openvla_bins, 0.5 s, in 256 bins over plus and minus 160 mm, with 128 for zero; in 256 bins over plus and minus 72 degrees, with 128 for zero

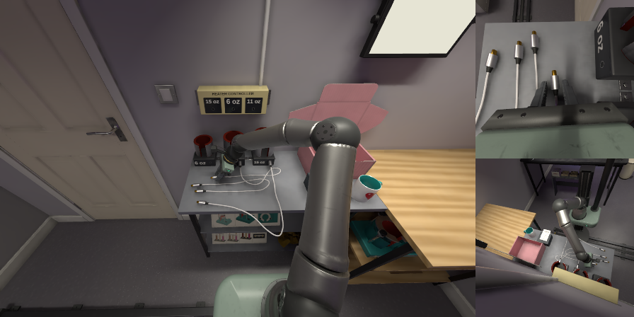R -100 87 788, -50 67 54, -12 -68 73, 30. Base. Head -1 43. Camera 1471, 0 -73 -68

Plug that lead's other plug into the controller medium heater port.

128 130 129 128 128 128 0 128 128 128 128 128
